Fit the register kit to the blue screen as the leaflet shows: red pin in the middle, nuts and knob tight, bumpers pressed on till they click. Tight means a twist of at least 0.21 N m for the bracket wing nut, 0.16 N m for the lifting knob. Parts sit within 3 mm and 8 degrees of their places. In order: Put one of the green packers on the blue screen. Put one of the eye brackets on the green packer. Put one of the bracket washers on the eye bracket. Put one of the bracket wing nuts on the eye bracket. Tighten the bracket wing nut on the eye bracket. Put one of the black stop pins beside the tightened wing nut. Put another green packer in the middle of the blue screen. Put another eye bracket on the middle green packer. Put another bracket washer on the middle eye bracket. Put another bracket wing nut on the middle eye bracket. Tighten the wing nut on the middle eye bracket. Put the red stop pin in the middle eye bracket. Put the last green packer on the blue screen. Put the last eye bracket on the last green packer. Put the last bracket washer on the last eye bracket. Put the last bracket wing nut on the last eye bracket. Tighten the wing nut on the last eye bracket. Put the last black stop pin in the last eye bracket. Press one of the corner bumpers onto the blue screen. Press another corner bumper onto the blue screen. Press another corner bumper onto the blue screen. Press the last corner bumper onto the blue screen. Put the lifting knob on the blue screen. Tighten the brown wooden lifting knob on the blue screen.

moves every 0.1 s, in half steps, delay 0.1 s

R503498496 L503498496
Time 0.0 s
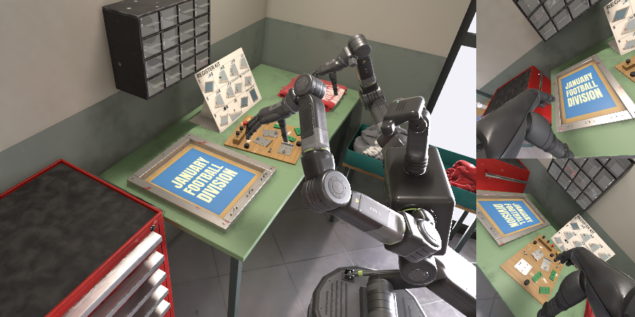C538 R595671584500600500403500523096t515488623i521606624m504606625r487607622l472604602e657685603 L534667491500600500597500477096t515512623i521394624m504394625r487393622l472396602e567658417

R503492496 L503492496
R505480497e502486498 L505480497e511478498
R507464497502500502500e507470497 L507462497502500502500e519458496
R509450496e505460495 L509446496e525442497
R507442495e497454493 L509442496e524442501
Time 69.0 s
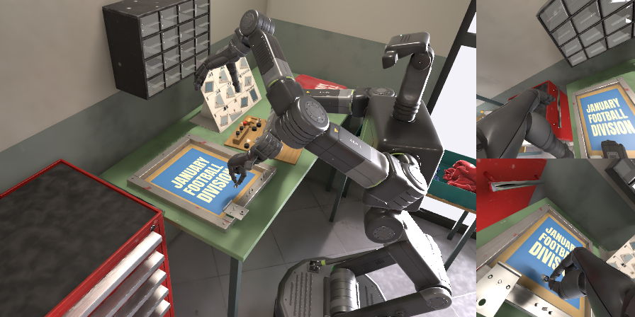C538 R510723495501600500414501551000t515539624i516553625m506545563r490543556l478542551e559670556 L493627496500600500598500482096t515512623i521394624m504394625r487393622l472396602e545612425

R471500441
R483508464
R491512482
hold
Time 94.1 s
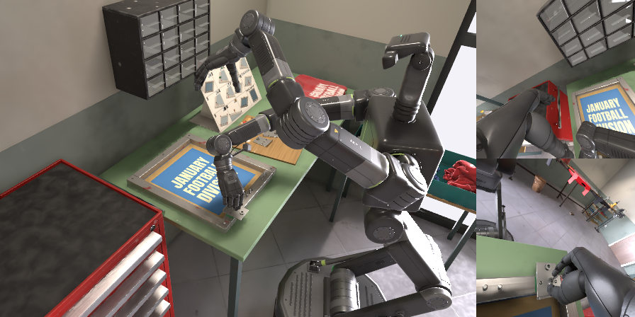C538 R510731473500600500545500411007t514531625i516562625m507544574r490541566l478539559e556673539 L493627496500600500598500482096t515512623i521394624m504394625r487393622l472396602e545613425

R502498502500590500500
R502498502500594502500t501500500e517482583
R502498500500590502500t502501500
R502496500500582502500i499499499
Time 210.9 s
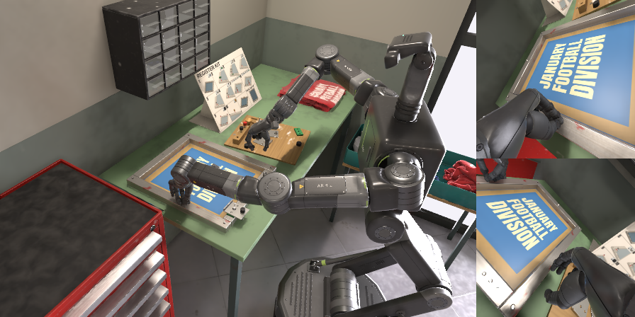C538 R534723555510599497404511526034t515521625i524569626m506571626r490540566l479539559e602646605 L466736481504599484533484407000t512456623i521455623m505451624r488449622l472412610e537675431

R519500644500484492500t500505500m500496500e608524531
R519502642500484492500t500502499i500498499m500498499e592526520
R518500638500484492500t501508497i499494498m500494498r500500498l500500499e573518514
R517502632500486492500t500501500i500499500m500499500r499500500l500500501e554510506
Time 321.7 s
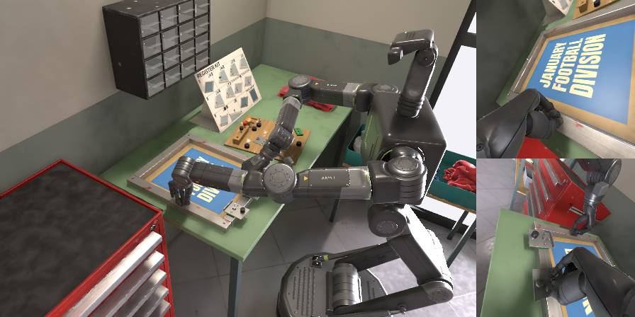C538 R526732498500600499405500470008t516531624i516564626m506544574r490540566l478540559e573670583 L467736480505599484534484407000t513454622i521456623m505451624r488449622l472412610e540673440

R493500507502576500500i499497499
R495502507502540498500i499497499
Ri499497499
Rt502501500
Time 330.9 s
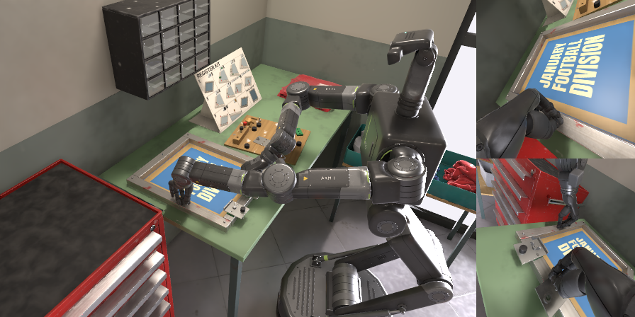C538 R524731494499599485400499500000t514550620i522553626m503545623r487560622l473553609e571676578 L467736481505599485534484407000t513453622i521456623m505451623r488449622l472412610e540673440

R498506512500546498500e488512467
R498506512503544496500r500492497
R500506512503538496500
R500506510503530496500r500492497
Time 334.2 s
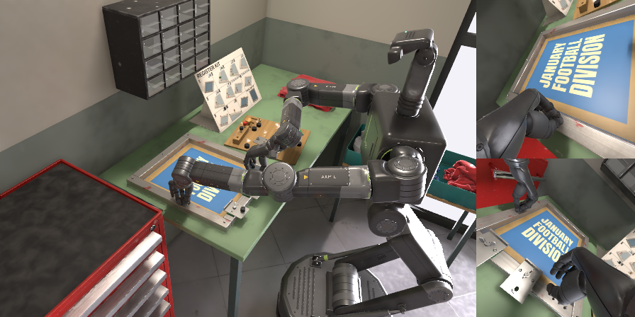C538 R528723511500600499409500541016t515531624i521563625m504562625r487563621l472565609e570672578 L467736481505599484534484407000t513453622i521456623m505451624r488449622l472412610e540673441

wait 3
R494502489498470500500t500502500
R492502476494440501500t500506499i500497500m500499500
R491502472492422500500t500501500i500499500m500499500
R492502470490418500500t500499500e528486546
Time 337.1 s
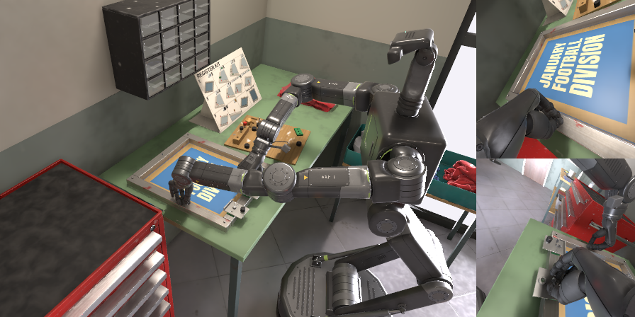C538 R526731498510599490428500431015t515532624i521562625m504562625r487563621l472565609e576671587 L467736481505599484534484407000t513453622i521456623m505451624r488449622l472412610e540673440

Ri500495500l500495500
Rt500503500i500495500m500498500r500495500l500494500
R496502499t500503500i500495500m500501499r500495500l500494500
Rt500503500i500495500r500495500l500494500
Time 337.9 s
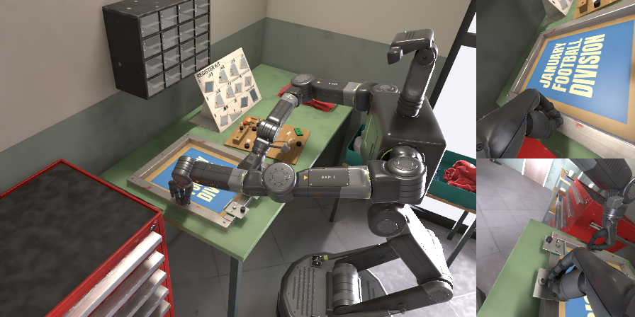C538 R526731498510599490428500431003t515539624i521553626m504561625r487555622l472553609e576671587 L467736481505599484534484407000t513453622i521456623m505451623r488449622l472412610e540673440

Rt501515494i499489497m500495498r500497499
Rt504530484i498480492m500491496r500495498
Rt506540474i497475487m500488494r501494497
Rt507538476i498482490r501492497
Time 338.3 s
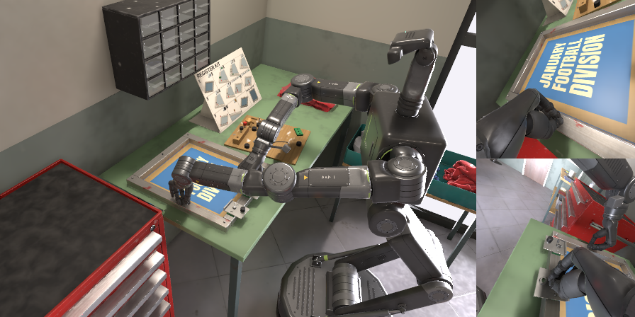C538 R527732498510599491428501430000t514543623i520546624m504559625r487555622l472553609e576671587 L467736481504599484534484407000t513453622i521456623m505451624r488449622l472412610e540673440

Ri498483490l500499500
Rm501488495
Rr502491496
Ri498485491
R489500502500514500500t511536477l501499500
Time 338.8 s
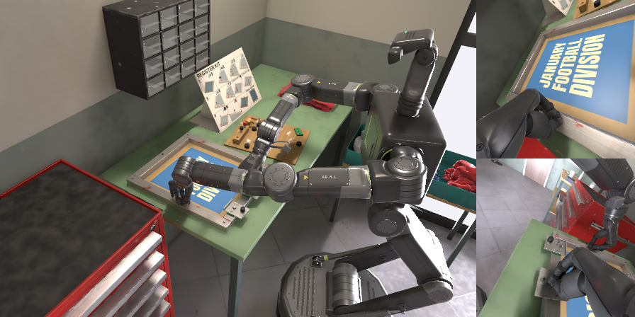C538 R527732498510599490429500430000t512544622i521542622m504559624r487555622l472552609e576671587 L467736481504599484534484407000t513453622i521456623m505451624r488449622l472412610e540673441

R488502500500536500500r501492496e498504498
R486502499500556500500
R484502499500564500500t512536477
R484500499500566500500
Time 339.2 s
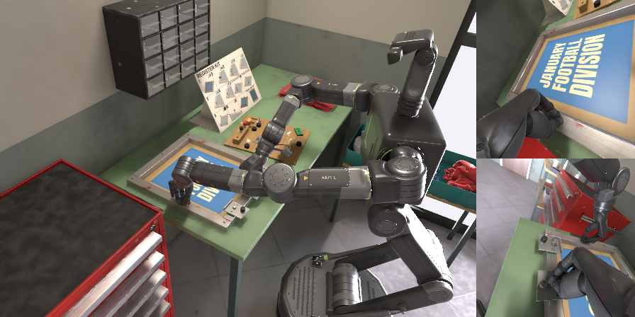C538 R527732497507599488414500448000t511544622i520542622m504559624r487555622l473551609e576672587 L467736481504599484534484407000t513453622i521456623m505451624r488449622l472412610e540674440

R484500501500568500500
R483500503500568500500e486524467
R483502503500566500500t513537477e481518460
R483502505502562498500
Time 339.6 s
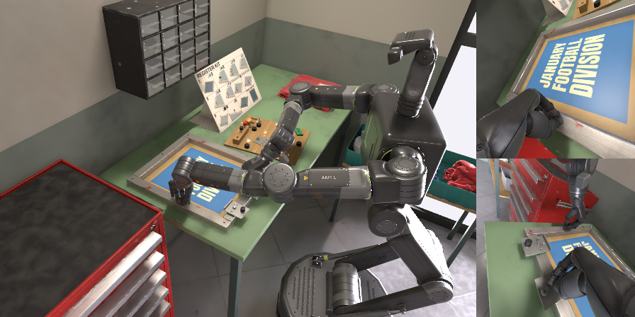C538 R525731496502599485401500487000t511543622i520542622m504559625r487557623l473551609e575678582 L467736481504599484534484407000t513453622i521456623m505451624r488449622l472412610e540673440

R483502505502556498500m501489495
R484502507500552498500t514537477
R484502507500548500500t515538476r502488495
R486502508500542500500
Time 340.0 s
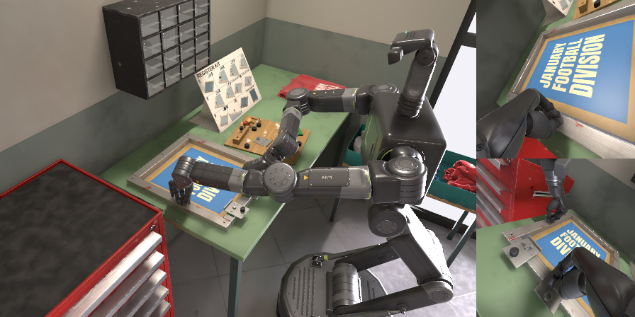C538 R524731496497599486402500521000t511542623i520541621m505559625r487559623l473551609e571681575 L467736481504599484534484407000t513453622i521456623m505451624r488449622l472412610e540673441

R486502508502534500500r502487494
R488502508502524498500t516539476
hold
Rt517539475r501487494
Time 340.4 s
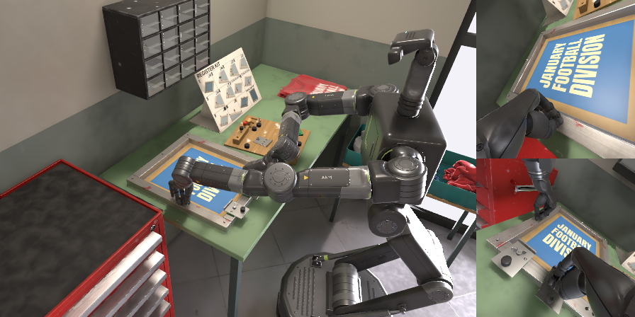C538 R524731496495599487407500538000t510542623i520540621m505559625r488561623l473551609e570683570 L467736481504599485534484407000t513453622i521456623m505451624r488449622l472412610e540673441

hold
Rt518539475
R490502508500504500500t514531484i499490494m500491496r501490496
R491502504500494500500t505511496i500497498m500497499r500496499
R494502501500484500500t500499500i500501500m500501500r500501500e501490515
R494502499500484500500t500499500i500501500m500502500l500502500
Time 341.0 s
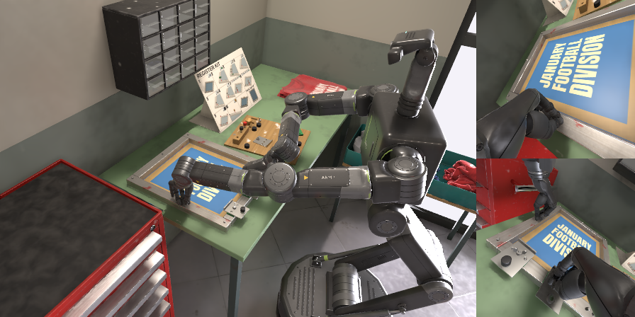C538 R524731496495599487406500535000t510541623i521541621m505559625r487561623l473551609e570683570 L467736481504599484534484407000t513453622i521456623m505451624r488449622l472412610e540673441

Rt501499500i499502500m500503500r500503500l500503500
R496498501t501498500i500502500m500503500r500503500l500504500
R496494501t503494500i501511501m500506500r500505500l499508500
R496488501t504494501i501514503m499504500r500502499l500508500
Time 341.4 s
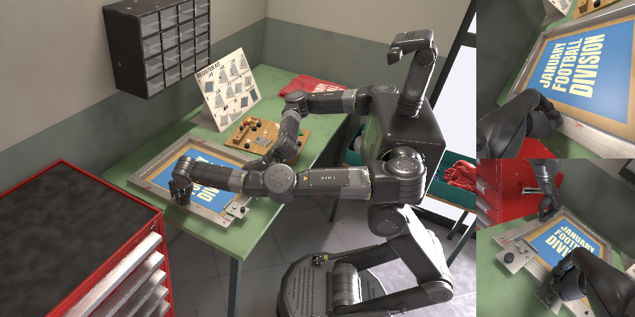C538 R524731496495599487405500530000t509538623i520543621m505562625r487564623l473555609e570682572 L467736481505599484534484407000t513453622i521456623m505451624r488449622l472412610e540674440

R496484501t505494501i501516503m499501500r500499499
R494476499m499498500r500497499l500506500
R496472501500500498500i500506501m500497500
R499478514505502497500t501499500m500498500
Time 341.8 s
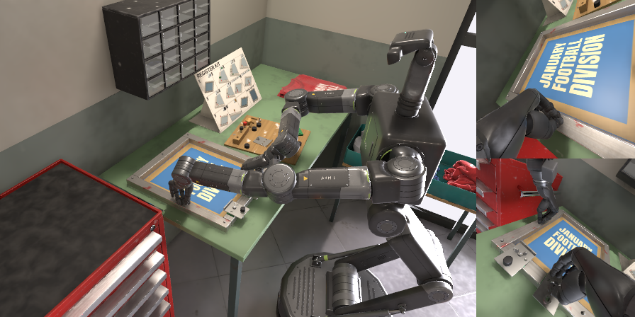C538 R523727496495599486405500530015t514532624i521560624m504564625r487564622l473563609e569680572 L467736481505599484534484407000t513453622i521456623m505451624r488449622l472412610e540674440

R504488531507506495500
R505494540509508496500
R506496542509508496500e506484520
R506496542511508496500
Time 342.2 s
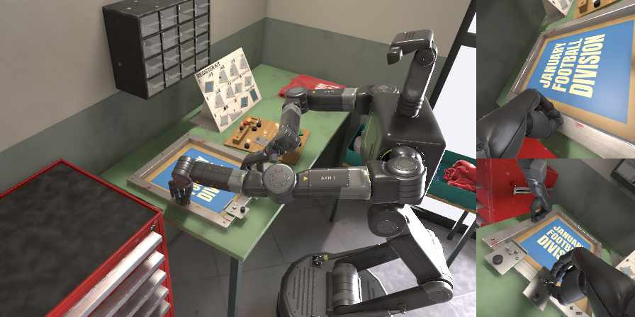C538 R525724502497600491406500534016t514532624i521561625m504563625r487563622l472565609e570678574 L467736481505599484534484407000t513453622i521456623m505451624r488449622l472412610e540674440

R506494542511508496500
R506496542511508496500
R505496540509508496500
R501498527
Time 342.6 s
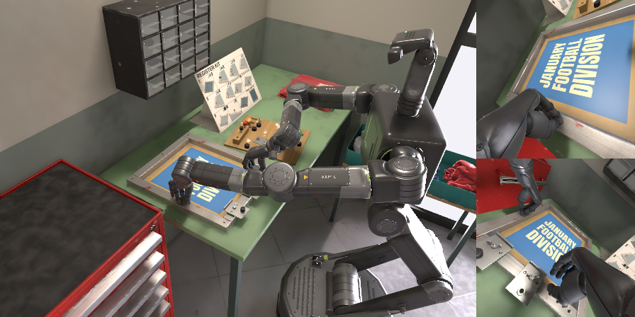C538 R527723510499600498408500539016t514532624i521561625m504563625r487563622l472565609e571676577 L467736481505599484534484407000t513453622i521456623m505451624r488449622l472412610e540673441

hold
hold
hold
hold
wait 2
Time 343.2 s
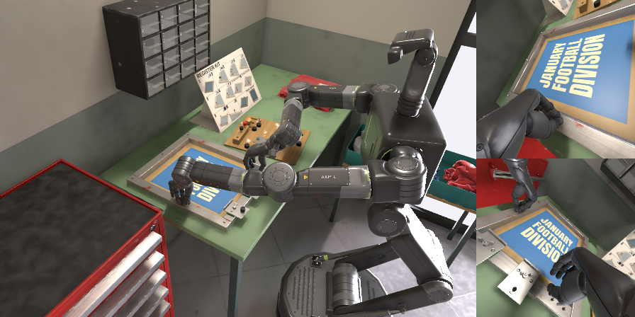C538 R528723512500600499408500540016t514532624i521561625m504563625r487563622l472565609e572675579 L467736481505599484534484407000t513453622i521456623m505451624r488449622l472412610e540673441

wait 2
Ri500501501
Rt501496501i500506502m500502501r500499500
Rt500484503i501520504m500512503r501491495l501496498
Rt500469502i501530502m501527503r502477476l505482489
Rt500463498i502536497m502535500r502478458l507473471
Rt501471496i502525495m502531497r501488457l505480460
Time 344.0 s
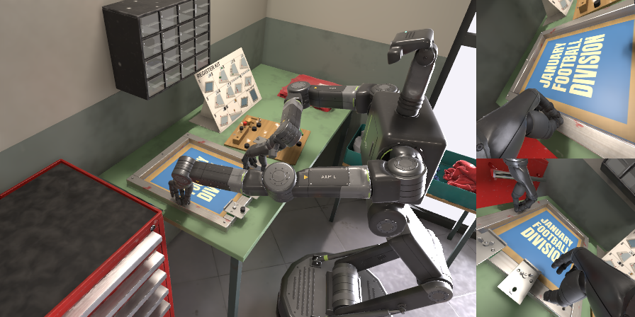C538 R528723512500600499408500540059t514510627i522587629m505581628r489546607l476553603e572675579 L467736481505599484534484407000t513453622i521456623m505451624r488449622l472412610e540673441

Rm501519497r501498472l502491465
Rr500501489
Rl500501492
Ri500504499r500500498
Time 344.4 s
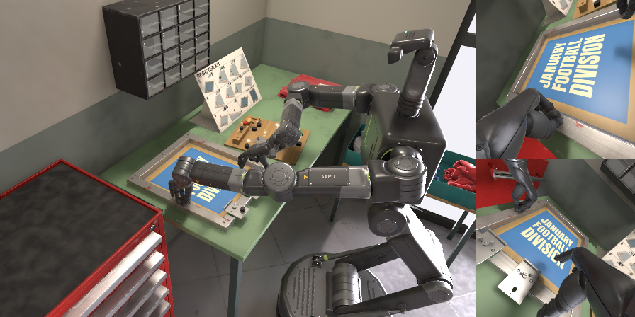C538 R528723512500600499408500540096t515488623i524602626m506606625r490539570l479538563e572675579 L467736481505599484534484407000t513453622i521456623m505451624r488449622l472412610e540673441

Rr500500498l500501497
R494498511t500510502i500496500m500495500r500501496
R492488531t500516502i500489501m500489500l500500499
R490482561500502498500t500516501i500486500m500488500
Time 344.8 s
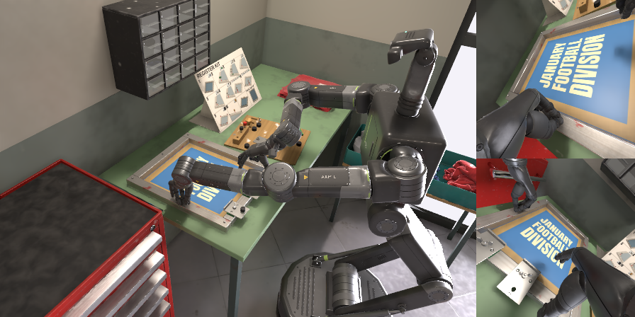C538 R528723514500600500408500540095t515492624i524601625m506604625r490540567l479539559e572675579 L467736481505599484534484407000t513453622i521456623m505451624r488449622l472412610e540673441

R488486593500504498500t500511500i500489500m500488500e545478572
R487496620t499510500i500489500m500488500e563476586
R485500640500504500500t499513500i500487500m500488500e580478593
R484502646500504500500t500513500i500488500m500488500e589480589
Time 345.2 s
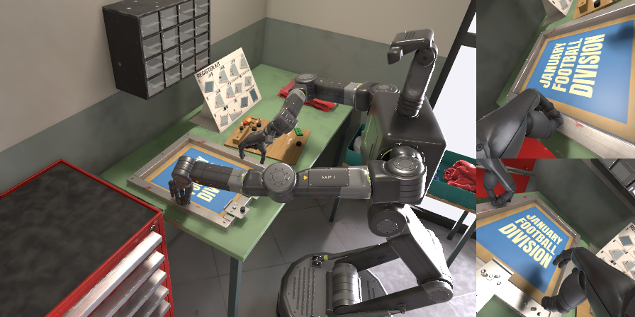C538 R526720532500600500409500542063t515509625i524585626m506588625r490540566l478539559e580672591 L467736481505599484534484407000t513453622i521456623m505451624r488449622l472412610e540673440

R484502646500504500500t500511500i500488500m500488500e589480576
R482500647500506500500t500509500i500489500m500488500e589480566
R482500645t500504500i500495500m500490500e585482555
R482498643500504500500t500503500i500496500m500495500e577482543
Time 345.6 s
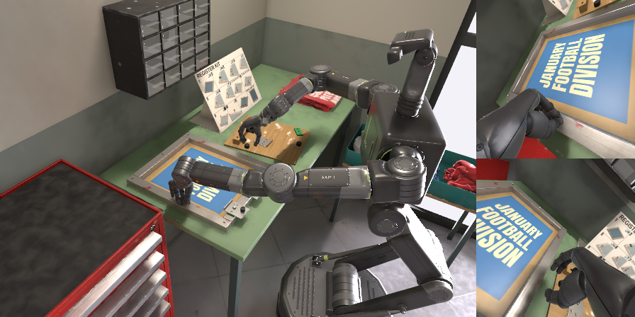C538 R524720560500600499410500545034t515522625i524570626m506573625r490540566l478539559e597668607 L467736481504599484534483407000t513453622i521456623m505451624r488449622l472412610e540674440

R484498646502504498500t500502499e570482536
R485494642502506500500t501511497i499493498m500496498r500500498l501500499
R485494640500506500500t500502500i500498500m500499500r501500500l501500500
R486494626500504500500t501507499i500496499m500496499r500500499l500500499
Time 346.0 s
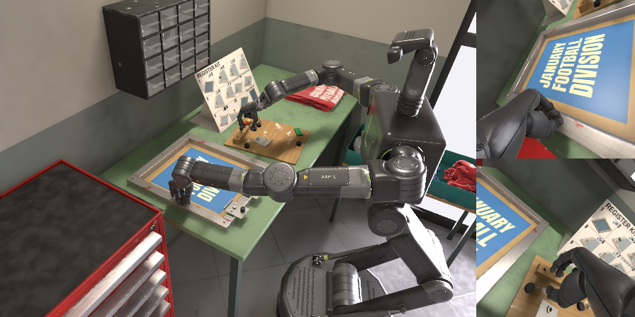C538 R522719588500600500412500547023t515529623i523565625m506567624r490540565l479539559e610664614 L467736481504599484534484407000t513453622i521456623m505451624r488449622l472412610e540673440

R486496605t500496501i501503501m500501501r500500501l500500501
R489500577502502500500
R490510549
R493512527500502500500i500501500
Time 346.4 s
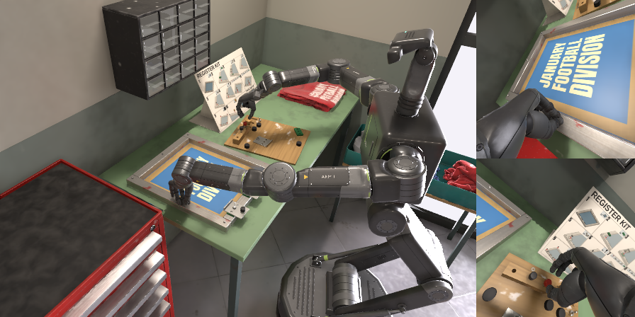C538 R520719607500600500413500549025t515527624i524567625m506568625r490540566l479539560e617663617 L467736481504599484534484407000t513453622i521456623m505451624r488449622l472412610e540673440

R494510511
R495504503
hold
hold
hold
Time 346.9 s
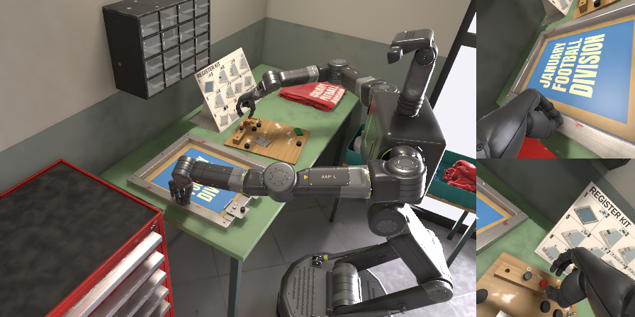C538 R520720610500600500413500549027t515526624i524568625m506568625r490540566l479539560e617664617 L467736481504599484534484407000t513453622i521456623m505451624r488449622l472412610e540673440

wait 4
R494522497
R493540497
R494548497e493510497
R494538499e496506497
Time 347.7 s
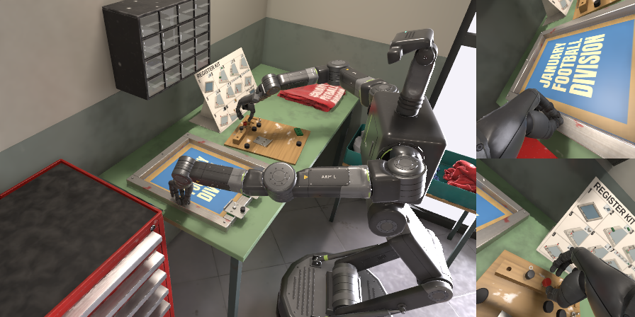C538 R520725610500600500413500549027t515526624i524568625m506568625r490540566l479539560e617665616 L467736481504599484534484407000t513453622i521456623m505451624r488449622l472412610e540673440

R496528499e496504499 Le502514498
R494520499
R494514499
R494508499
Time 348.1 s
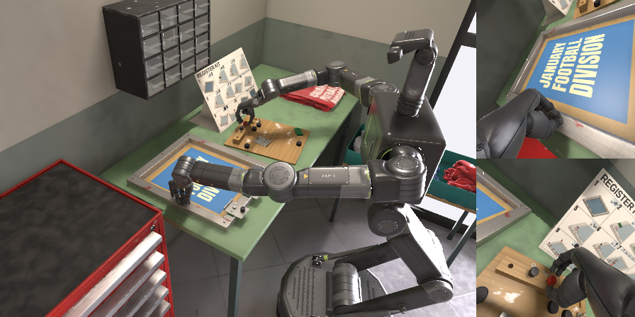C538 R520730610500600500413500549027t515526624i524568625m506568625r490540566l479539560e616666616 L467736481504599484534483407000t513453622i521456623m505451624r488449622l472412610e540673440

hold
R496502499
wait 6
Rt500504500i500495500m500495500
hold
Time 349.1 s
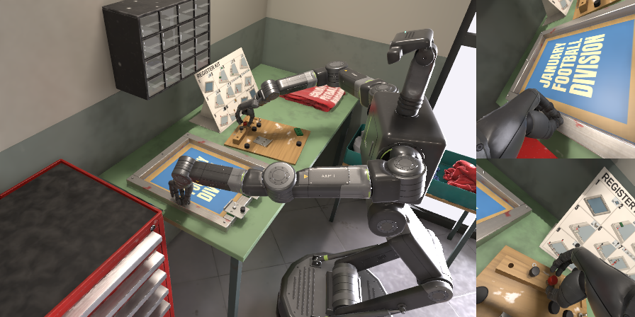C538 R520730610500600500413500549027t515526624i524568625m506568625r490540566l479539560e616666616 L467736481505599484534484407000t513453622i521456623m505451624r488449622l472412610e540673440

Rt500504500i500495500m500495500
Rt500503500i500495500m500495500
R494500497t500503500i500495500m500495500
Rt500503500i500495500m500495500
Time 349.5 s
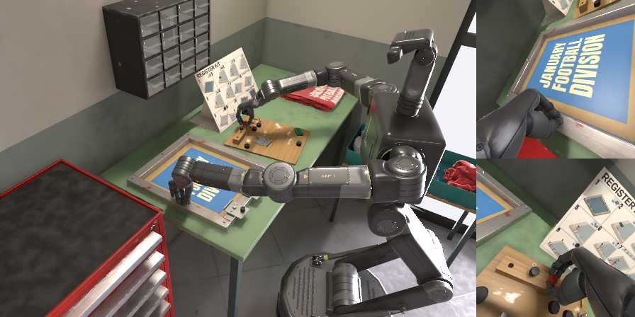C538 R520730610500600500413500549015t515531624i524561625m506561625r490540566l479539560e616666616 L467736481504599484534484407000t513453622i521456623m505451624r488449622l472412610e540673440

Rt500504500i500495500m500495500
R496500499t500499500i499500500m500495500
Rt500503499i499498499m500499499
Rt500509497i499496498m500498498r500500498l500501498
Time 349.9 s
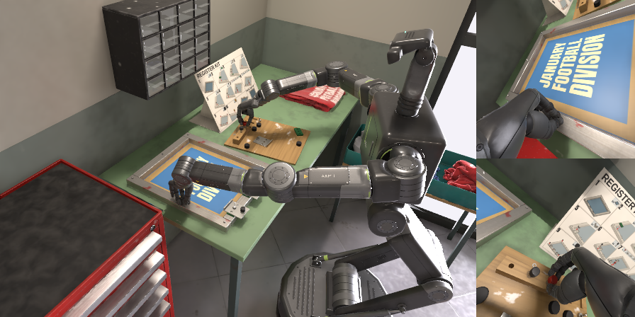C538 R520730610500600500413500549012t515530625i524558626m506557626r490540566l479539560e616666616 L467736481505599484534484407000t513453622i521456623m505451624r488449622l472412610e540673440

Rt501512497m500498498r500500497l501500497
Rt501509498l501500497
Rm500496498r500500497l501501497
R494498499i499495499r500500497l501500498
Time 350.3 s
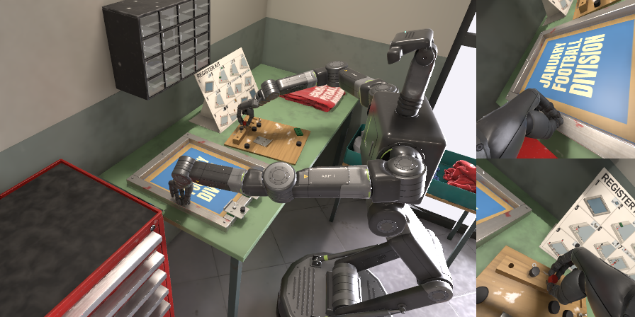C538 R520730610500600500413500549011t515532624i524558625m506558625r490540563l479539557e616666616 L467736481505599484534484407000t513453622i521456623m505451624r488449622l472412610e540673440

R494474499t501508498l500500498
R495448493t501509498r500500497l500500498
R494422468l500500498
R493418433i499495498r500501497l500501498
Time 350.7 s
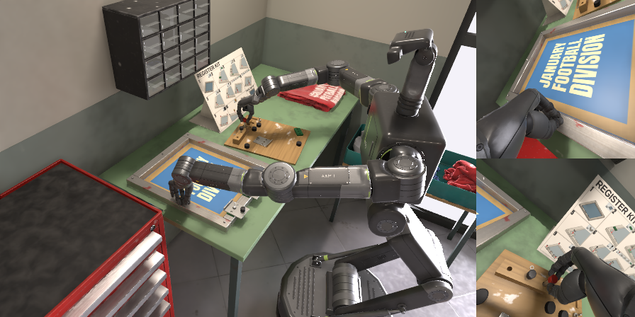C538 R520724609500600500413500549010t515532624i524558626m506557625r490540560l479540554e616665616 L467736481505599484534483407000t513453622i521456623m505451623r488449622l472412610e540673440

R486440391t501510497l500501498
R486474363t501511497i498494498m499495498r500501498e441496478
R483494344500500498500l500501499e426502469
R485500344r499501499l500501499e420506462
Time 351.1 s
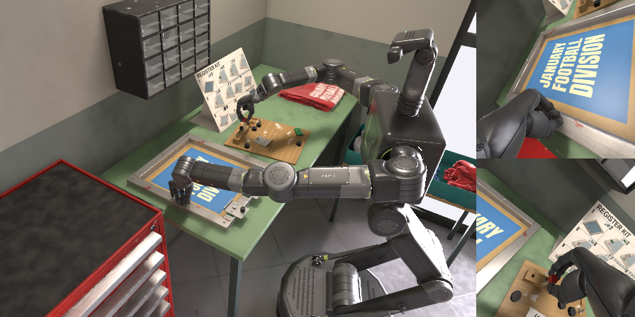C538 R518714588500600500413500549010t515533624i524558626m506557625r490541557l478541552e611663615 L467736481505599484534484407000t513453622i521456623m505451624r488449622l472412610e540673440

R486502342e410512450
R485502344e407514441
R483500344r500501499e404512428
R485502344e404512418
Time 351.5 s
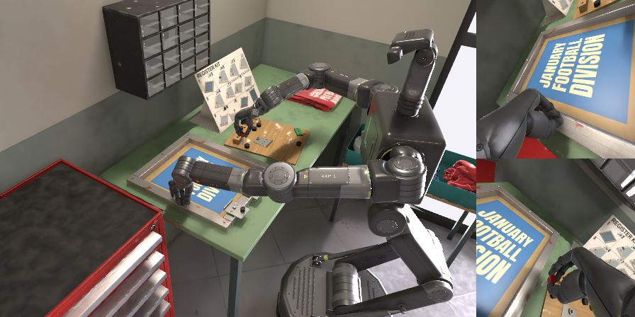C538 R516714558500600500413500549009t515533624i524559626m505556625r490542557l478542551e594665606 L467736481505599484534484407000t513453622i521456623m505451623r488449622l472412610e540673440

R485502344e406510406
R485504344e410512395
R486502353e421508393
R487502369e436508398
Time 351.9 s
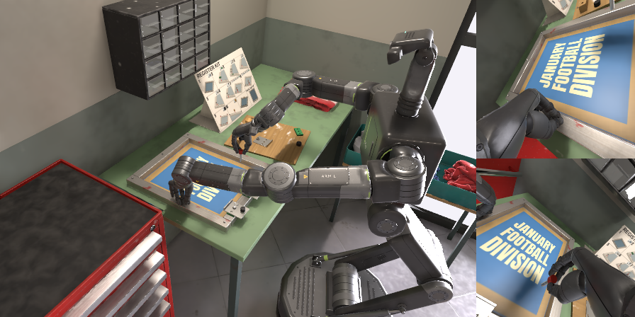C538 R514714529500600500413500549009t515533624i524559626m505556625r490543556l478542551e576667588 L467736481505599484534484407000t513453622i521456623m505451623r488449622l472412610e540673440

R488500392e452504411
R489502418t500510497i499492497m501497499
R492510447
R494516470
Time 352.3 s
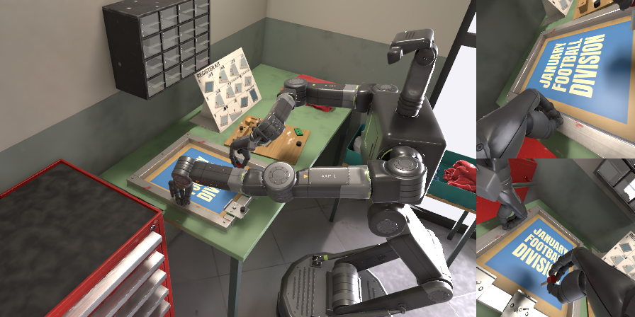C538 R513714509500600500413500549009t515533624i524558626m506556625r490543556l478542551e566668571 L467736481505599484534484407000t513453622i521456623m505451623r488449622l472412610e540673441

R494514487
hold
hold
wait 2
R496502501
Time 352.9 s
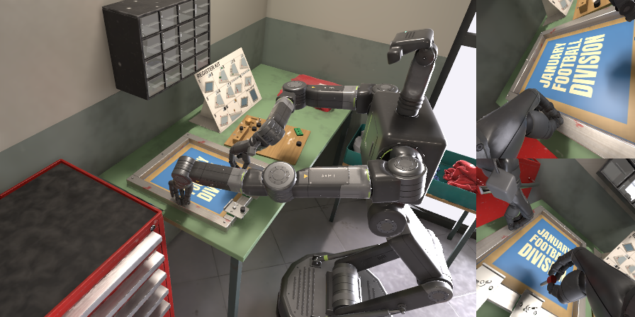C538 R513716506500600500413500549009t515533624i524558626m507557625r490543556l478542551e565669567 L467736481505599484534484407000t513453622i521456623m505451623r488449622l472412610e540673441

R495502503
hold
hold
Rt502511497i498494498
hold
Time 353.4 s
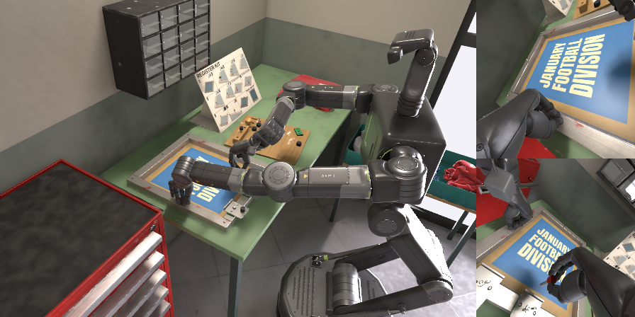C538 R513716507500600500413500549009t515533624i524558626m507557625r490543556l478542551e565669568 L467736481505599484534484407000t513453622i521456623m505451623r488449622l472412610e540673441

hold
hold
hold
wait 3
R512502492
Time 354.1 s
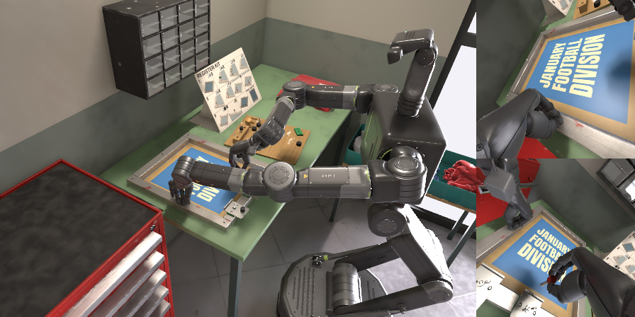C538 R513716507500600500413500549009t515533624i524558626m507557625r490543556l478542551e565669568 L467736481505599484534484407000t513453622i521456623m505451623r488449622l472412610e540673441

R528502483
R537502477500500500500
R537502477
R535504478502500500500e496500489
